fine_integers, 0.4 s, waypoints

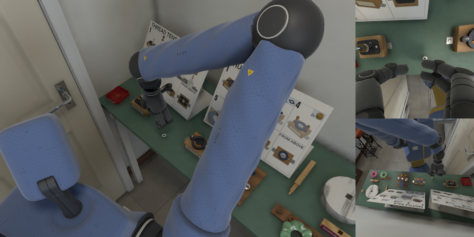R 546 78 99, 11 8 -99, -47 -88 -12, 26, tips 0 -25 158, 15 23 160, -15 24 160. Base. Camera -47 -351 930, 57 32 -76, 42 -90 -6
54619,7751,9896,-29444,7432,-1415,2626,0,-2540,15841,1517,2322,15996,-1517,2352,16020,0,0,0

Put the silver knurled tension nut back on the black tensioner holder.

52994,5620,7305,-30316,8081,-119,2619,0,-2543,15834,1517,2358,15986,-1517,2338,16013,-2,0,-2
